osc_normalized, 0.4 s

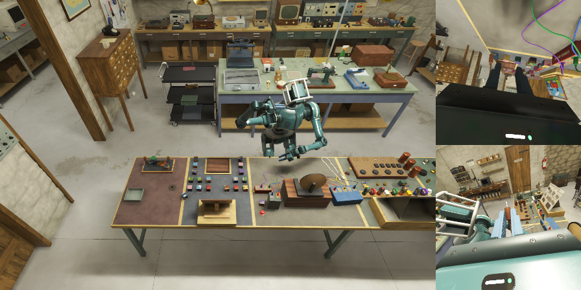R 307 -262 1493, 17 98 -10, 98 -17 0, 11. L 364 -214 968, -31 -69 -65, 91 -41 0, 31. Base. Camera 1552 -1056 2500, -69 16 -71, 25 97 -2

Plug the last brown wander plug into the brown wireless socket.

[0.000, 0.000, 0.000, 0.000, 0.000, 0.000, 0.99, 0.003, -0.005, 0.000, 0.000, 0.000, 0.000, 0.43, 0.000, 0.000, 0.000]
